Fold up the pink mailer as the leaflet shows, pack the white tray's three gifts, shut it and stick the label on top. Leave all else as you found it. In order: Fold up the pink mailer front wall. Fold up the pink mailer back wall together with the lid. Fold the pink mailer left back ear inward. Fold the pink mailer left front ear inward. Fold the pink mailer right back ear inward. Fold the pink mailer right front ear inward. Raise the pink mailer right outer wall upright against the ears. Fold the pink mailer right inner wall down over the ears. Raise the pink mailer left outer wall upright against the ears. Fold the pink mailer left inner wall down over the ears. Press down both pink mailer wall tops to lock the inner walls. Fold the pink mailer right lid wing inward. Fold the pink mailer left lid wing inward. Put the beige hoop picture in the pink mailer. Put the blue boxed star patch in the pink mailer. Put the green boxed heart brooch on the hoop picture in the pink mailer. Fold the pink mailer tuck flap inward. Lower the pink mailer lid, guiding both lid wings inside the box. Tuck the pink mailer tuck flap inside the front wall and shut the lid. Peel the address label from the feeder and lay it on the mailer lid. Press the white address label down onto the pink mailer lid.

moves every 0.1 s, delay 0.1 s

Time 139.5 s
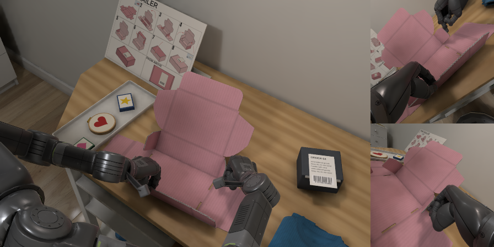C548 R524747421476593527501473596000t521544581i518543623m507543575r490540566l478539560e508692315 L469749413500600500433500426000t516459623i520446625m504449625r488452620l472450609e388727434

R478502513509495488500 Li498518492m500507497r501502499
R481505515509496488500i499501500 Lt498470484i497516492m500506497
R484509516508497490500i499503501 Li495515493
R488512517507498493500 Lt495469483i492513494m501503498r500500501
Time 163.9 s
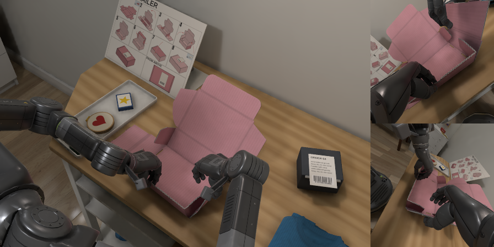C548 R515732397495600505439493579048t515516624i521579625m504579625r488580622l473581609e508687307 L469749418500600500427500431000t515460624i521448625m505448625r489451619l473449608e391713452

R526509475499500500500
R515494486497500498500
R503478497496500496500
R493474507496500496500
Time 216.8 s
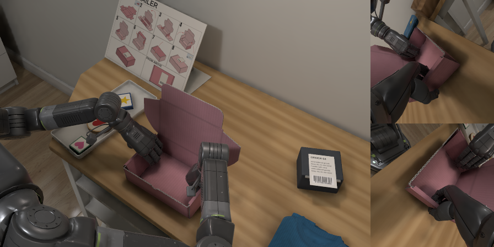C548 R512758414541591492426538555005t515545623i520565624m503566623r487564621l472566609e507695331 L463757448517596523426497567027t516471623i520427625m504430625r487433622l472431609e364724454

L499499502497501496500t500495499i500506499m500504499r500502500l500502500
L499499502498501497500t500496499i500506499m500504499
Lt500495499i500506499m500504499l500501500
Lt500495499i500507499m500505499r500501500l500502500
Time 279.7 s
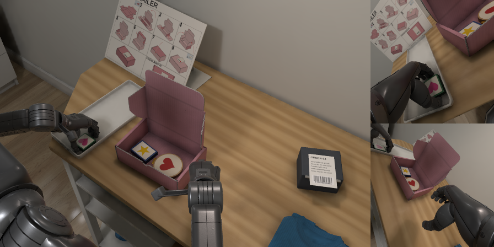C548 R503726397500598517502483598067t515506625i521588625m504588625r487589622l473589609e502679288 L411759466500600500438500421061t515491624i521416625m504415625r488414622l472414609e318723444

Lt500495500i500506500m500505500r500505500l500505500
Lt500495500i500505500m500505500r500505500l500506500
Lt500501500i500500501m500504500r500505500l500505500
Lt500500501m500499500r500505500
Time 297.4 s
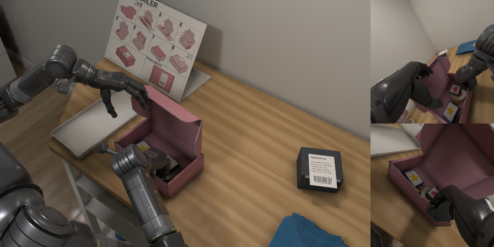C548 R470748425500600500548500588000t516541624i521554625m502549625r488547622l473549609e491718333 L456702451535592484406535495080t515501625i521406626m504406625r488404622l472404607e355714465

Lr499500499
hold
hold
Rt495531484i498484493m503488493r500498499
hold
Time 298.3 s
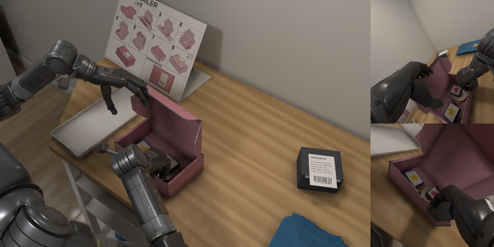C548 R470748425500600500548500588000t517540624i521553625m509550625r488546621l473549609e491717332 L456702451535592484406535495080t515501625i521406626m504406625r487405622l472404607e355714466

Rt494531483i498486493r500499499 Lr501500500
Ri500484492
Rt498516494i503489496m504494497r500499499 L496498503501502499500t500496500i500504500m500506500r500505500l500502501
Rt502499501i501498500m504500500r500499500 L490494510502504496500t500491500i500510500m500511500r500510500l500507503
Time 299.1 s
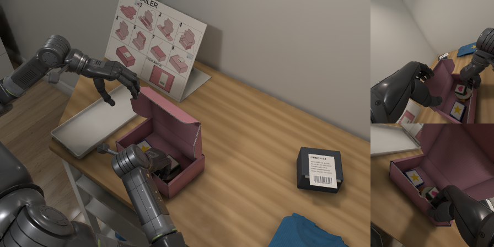C548 R470749425500600500548500588001t516538624i519556625m506553626r488548622l473550609e492717333 L449698459544589486411545507057t515490625i521418626m504417625r488416622l472416609e343712467

R504467496503496500500t499492500i500510500m500509499r500511500l500510500 L481492533501511486500
R511463490508492499500t499487500i501514500m500510499r499523502l498518500 L492501533496510487500t500498500
R518467485511488498500t499483500i501517500m499514500r500524500l500522500 L504511530492509489500t500501500
R521475483513486498500t500482500i501517500m499515500r501515500l500517501 L514518527488508491500t500496499i500503499m500502499
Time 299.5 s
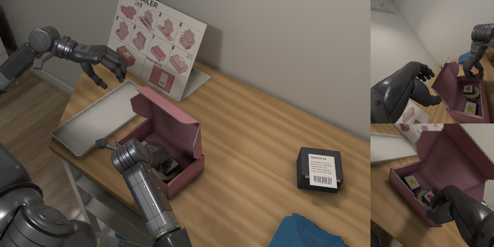C548 R474735422501600509539491592027t515525625i520570625m506565625r487569623l472569610e498711326 L443697474558577475424563518055t515489625i521420626m505419625r488419622l472417609e339714464

R521481483513485498500t500488500i501511500r501510499l500513499 L519522525487508492500t500499500i500500499m499500500
R520483483514485498500m499511500r500507499l500508499 L521523524486507492500t500497500i500501500m500501500
R520482483514485498500 L521525525485507492500t500499500i500498500m500499500
R520482483514485498500 L520525525485507493500t500499500
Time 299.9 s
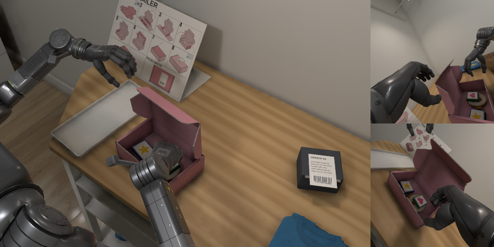C548 R482728416500596528519473594051t515514625i521580625m504579625r488580621l472583609e501699305 L451706483563563454434574512051t515486625i521421625m504420625r488419622l472417609e353718462

R519482483514485498500m500501500r500501500 L518522522487506494500
R519483483514484499500 L514517517490504495500t500501500
R517485486512486499500 L509511510494502497500
R514487490510491499500 L503505505
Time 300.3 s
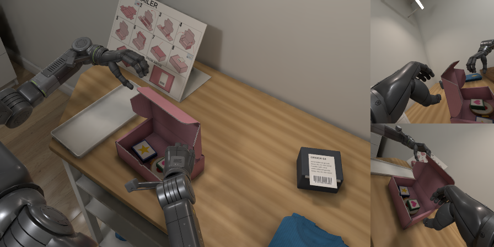C548 R489722411495590542500458591052t515513625i521580625m504580625r488581621l472583609e502682290 L457712490564551442441580505052t515486625i521420625m504419625r488419622l472417609e366715463

R509490494507493500500
R507492495506494500500
R508493495506494499500
R510494497506493500500
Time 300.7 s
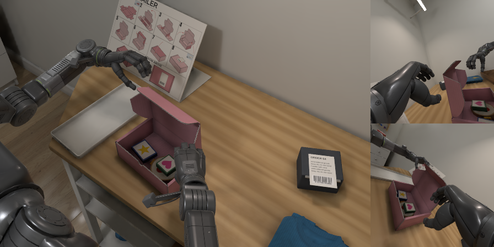C548 R494718408491586551491448585052t515513625i521580625m504580625r488581621l472583609e502676287 L458713491564550441441581504052t515487625i521420625m504419625r488419622l472417609e367714463

R513493501506491503500
R514493505507490505500
R516493510508489507500
R519495517509488510500
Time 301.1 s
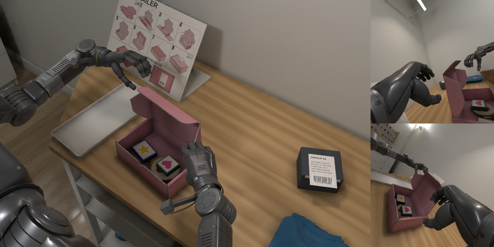C548 R500715410479579557483439578052t515513625i521580625m504580625r488581621l472583609e501685289 L458713490564550441441580504052t515487625i521420625m504419625r488419622l472417609e367714463

R522496523508487513500
R522498526507487514500
R522497526507487514500
R522498526507487513500
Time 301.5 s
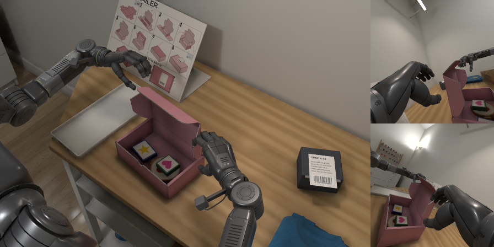C548 R508714420454566559483428567052t515513625i521580625m504580625r488581621l472583609e502699308 L458713491564550441441580504052t515487625i521420625m504419625r488419622l472417609e367714463

R522498525507487513500e501519568
R520499524506487513500e498512573
R517500521505489511500
R514499518504491509500
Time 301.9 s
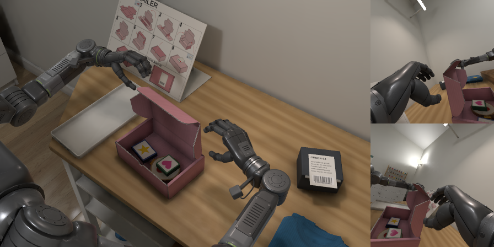C548 R515713429435552555485420558052t515513625i521580625m504580625r488581621l472583609e502704336 L458713491564550441441580504052t515487625i521420625m504419625r488419622l472417609e367714463

R509499511503494506500
R504499504
hold
hold
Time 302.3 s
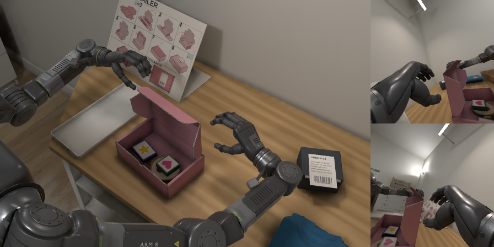C548 R518712433427545552487417554052t515513625i521580625m504580625r488581621l472583609e502701348 L458713491564550441441581504052t515487625i521420625m504419625r488419622l472417609e366715463

R499499499500500500500
hold
R499499500
hold
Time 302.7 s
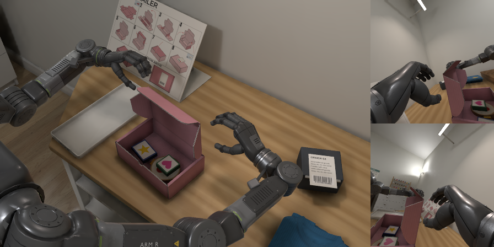C548 R518712433427545552487417554052t515513625i521580625m504580625r488581621l472583609e502700348 L458713491564550441441580504052t515487625i521420625m504419625r488419622l472417609e367714463

hold
hold
R498499498 L499498498
hold
R499499499
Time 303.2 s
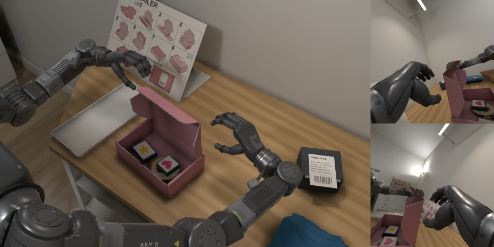C548 R518713433427545552487417554052t515513625i521580625m504580625r488581621l472583609e502701347 L458713490564550441441581504052t515487625i521420625m504419625r488419622l472417609e366715463

hold
hold
R494499501 L501499495
R489499503 L505498490
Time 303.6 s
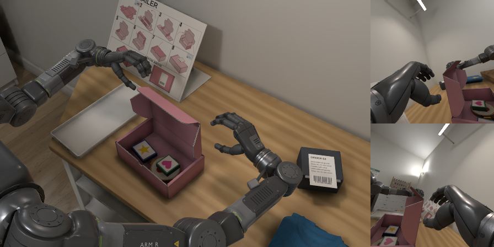C548 R517713433427545552487417554052t515513625i521580625m504580625r488581621l472583609e502701347 L458713490564550441441580504052t515487625i521420625m504419625r488419622l472417609e366715463

R485499505e494512496 L508499485
R483498507 L510498483
R482498508 L511499482
R481498508 L511499482
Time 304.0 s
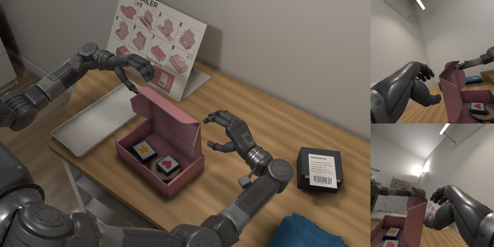C548 R510712436427545552487417554052t515513625i521580625m504580625r488581621l472583609e499706345 L463713483564550441441580504052t515487625i521420625m504419625r488419622l472417609e367718460

R481500506 L509500481
R481501504 L507500480
R484501502 L504501483
R487501501 L501501486
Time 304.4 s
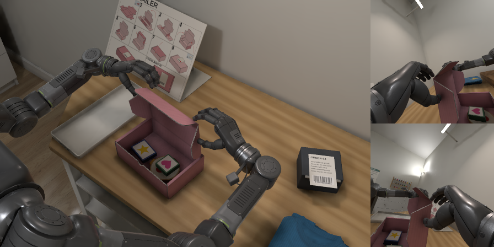C548 R504713438427545552487417554053t515513625i521581625m504580625r488581621l472583609e497709342 L465713476564550441441580505053t515488625i521420625m504419625r488419622l472417609e367721457

R489502497502500499500 L497502489501500499500
R489502493503500498500 L493502490503501497500t501498499
R488502489504500497500 L489502489504500496500
R486503487505500495500t500501500 L486503486505500494500t501498500
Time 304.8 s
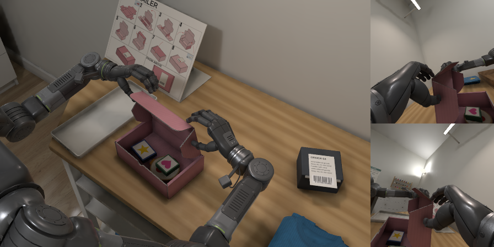C548 R500714436429546553485416551053t515513624i521581625m504580625r488581621l472583609e496712338 L463714473565550443443582508053t515487624i521420625m504419625r488419622l472417609e364724454

R485505486508500492500 L485505485508500492500
R484506486511500490500 L485506485511500489500
R485507486513500488500 L486508485512500487500
R485509486513500488500i501499500e492508484 L486509485512500487500
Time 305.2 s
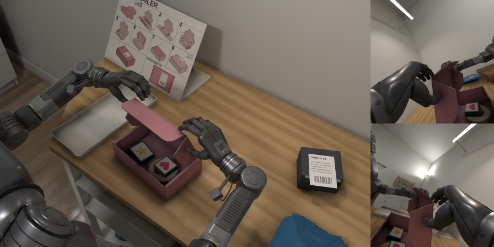C548 R494717429436547561471412537052t514514624i521581625m504580625r488581621l472583609e492717331 L457717466573548451457588521051t515486624i521420625m504419625r488419622l472417609e359729448

R486510487512500488500t501500500 L487510486512501487500
R486511488512500488500 L488511487513501488500
R487512489512500488500i500498501 L489513488512500488500t502501500
R488514489512499489500t501500500 L489515488512500488500e491508487
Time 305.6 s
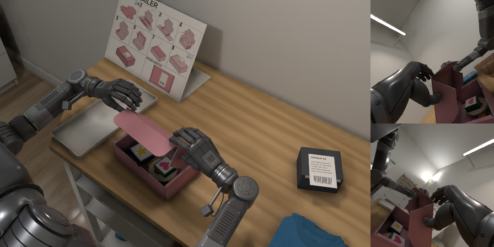C548 R490722425444546569456413522052t515514624i521581626m504580625r488581621l472583609e489720325 L453722462581543459471588537052t515486624i521420625m504419625r488419622l472417609e356733442

R489515490510499490500 L489515489510500489500
R490515491508500492500i500498500 L490515490508500492500
R490515492506500494500 L491515490505500495500t501500501
R490516492503500495500i500497499 L491515491504500498500
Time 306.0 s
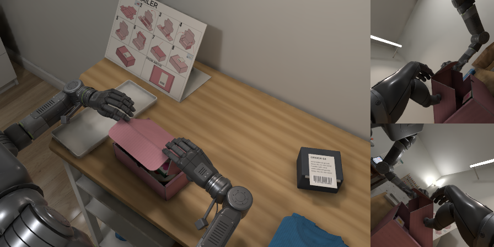C548 R486728421449544574447416513053t515513624i521581626m504580625r488581621l472583609e485723322 L449728458585539464480586546053t515488625i521420625m504419625r488419622l472417609e352735437

R491513492496502496500 L491511492503499505500
R493509492490503495500 L491508494503497512500t501499500
R494507492486504494500e507489476 L492505494503496516500
R494507492485504494500 L492506494504496517500
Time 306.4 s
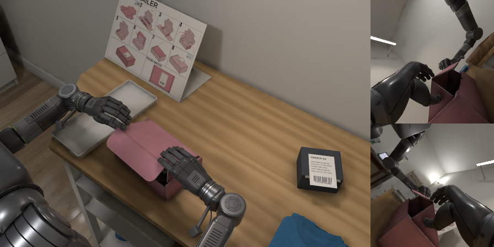C548 R484732418455555570443422524052t515513624i521580625m504580625r488581621l472583609e485722315 L446732456580551468467581549053t516487625i521420625m504419625r488419622l472417609e346736435

R495507492484504494500 L492505495504496516500t499500499
R495508493484504494500i500497500 L492507496504496517500
R495510494485504494500 L493509496503496516500t499500500
R495513495487503494500 L494512495503497515500
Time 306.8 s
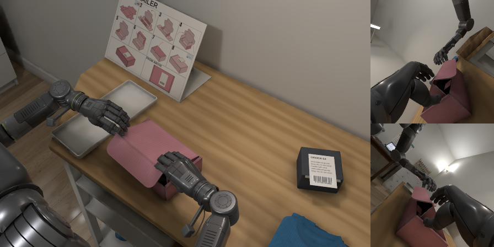C548 R482737415464572559438434543052t515513624i521580625m504580625r488581621l472583609e489717308 L442736454567570476447568550052t515487624i521420625m504419625r488419622l472417609e338734438

R497512496490502495500 L495511496502498512500
R498508497492501497500 L497507498502499509500
R501496500493501498500 L500496501502499507500
R503483503493501497500 L503484503502499507500
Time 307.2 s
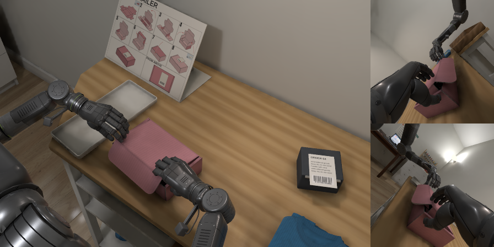C548 R482739413469582549436444553052t515513624i521580625m504580625r488581621l472583609e491714306 L441738453556581480436557551052t515487625i521420625m504419625r488419622l472417609e336732441

R507472507492501496500 L507472508502499508500
R510467509491501496500 L509467511502499510500
R514465511490501496500i499499500 L510465514502499511500
R515466511490501496500e521477519 L511467515502499511500
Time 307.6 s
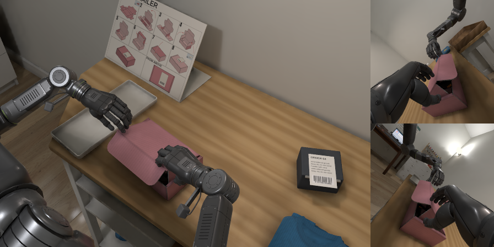C548 R486726417475589538434456561051t515513624i521579625m504580625r488581621l472583609e499707311 L444725458544588483428546551052t515487625i521420625m504419625r488419622l472417609e342726452

R513472509492501497500 L509473514502499509500
R509480506494501498500i500501500 L506480510502499507500
R504489503 L503489505501500504500
R501495501499500499500
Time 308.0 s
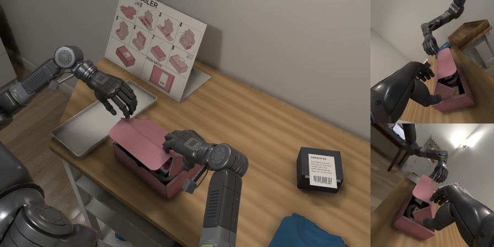C548 R490720419478592531433462564052t515513624i520579625m504580625r488581621l472583609e503701317 L446719462536592485423538551052t515487625i521420625m504419625r488419622l472417609e348719460

hold
hold
hold
R510495502 L501495495499495501500t500499499i500501500r500503500l500503500
R523492505 L503490490497491503500t500494499i500503500m500501500
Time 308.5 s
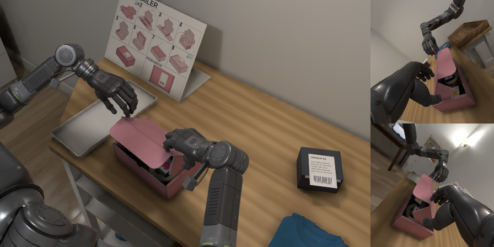C548 R491719419478592531433462564052t515513624i521580625m504580625r488581621l472583609e504700318 L447719461536592485422539550052t515487624i521420625m504419625r488420622l472418609e349720460

R536490511 L506486485496486505500t500498500i500502500m500502500l500502500
R542492516499501500500 L508484483495483506500t500497500i500502500m500501500
R538501526497501499500 L508483482495482506500t500492500i500504500m500503500
R530512534495502498500 L508483482494482506500t500499500i500501500m500500501
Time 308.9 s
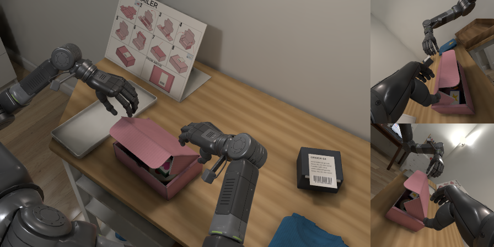C548 R505716424478593531434463565052t515513624i521580625m504580625r488581621l472583609e506698330 L449714456532594486412535532046t515483624i521422625m504421625r488422622l472420609e351720460

R521521541494502498500 L509485481494481506500t500503500i500499500m500501500
R515524542493503498500 L511490481494481506500
R507527543494503498500 L515498481494481507500
R500528541495503498500 L518504481494482507500
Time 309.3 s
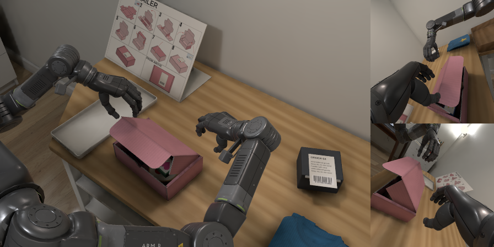C548 R514725440480595523435470570052t515513624i521580625m504580625r488581621l472583609e504695351 L454709449528595486404529505046t515483624i521422625m504422625r488422622l472420609e359720459

R487529538497502498500 L520508481495482506500
R476528533498501498500 L520508482495482506500
R468528530e485509522 L517507485496485505500e527506483
R465527527e484510519 L512505489497489504500
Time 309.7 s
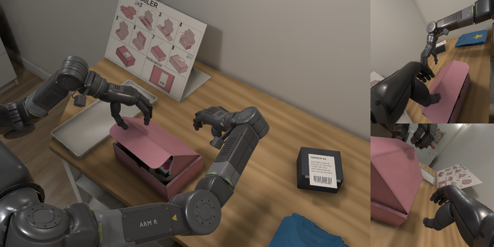C548 R508737455482597519436474572052t515513624i521580625m504580625r488581621l472583609e497696364 L462712441523596485404519479047t515484624i521422625m504422625r488422622l472420609e371723453

R463527526e483512517 L506503493
R464527522e482513515
R471525511 L499500500500500500500
R480518500
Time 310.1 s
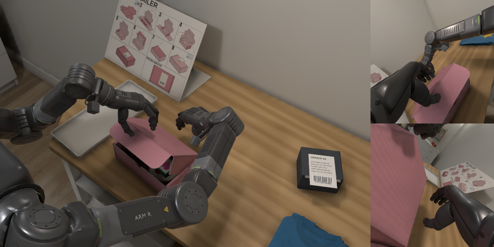C548 R494749465482597519436474572052t515513624i521580625m504580625r488581621l472583609e491701370 L464714439521597485405516472047t515484624i521422625m504422625r488422622l472420609e374723451

R490510495
hold
hold
R500499499
